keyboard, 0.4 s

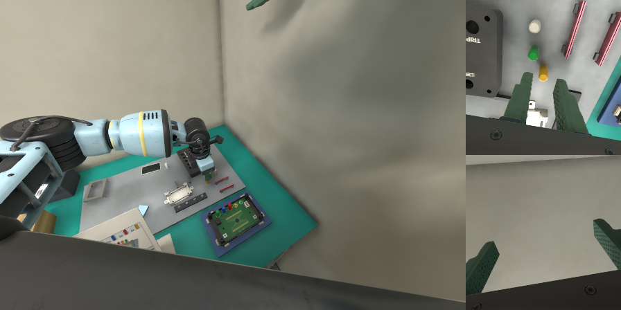R 26 -43 506, -45 33 83, 30 93 -21, 110. L -109 493 374, 0 100 0, 50 0 -86, 26. Base. Camera 1418, 0 71 70, 100 0 0

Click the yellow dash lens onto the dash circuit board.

L> f21
